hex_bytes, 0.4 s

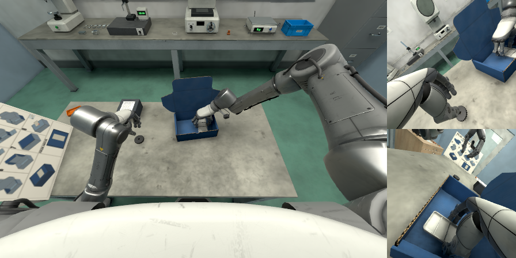R 55 652 467, 0 100 1, -100 0 -5, 53, tips 13 15 134, 26 84 136, 7 84 135, -11 47 60. L -275 507 339, 0 100 0, -7 0 -100, 26, tips 15 -30 134, 26 -72 135, 7 -72 136, -11 -44 71. Base. Head 0 56. Camera 677, 0 83 56, 100 0 0

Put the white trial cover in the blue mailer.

8008008008008008007497FC7B77FE80182B80180182C803800800800800800800800800800C07800800800800800800800800800800800800800800800800800
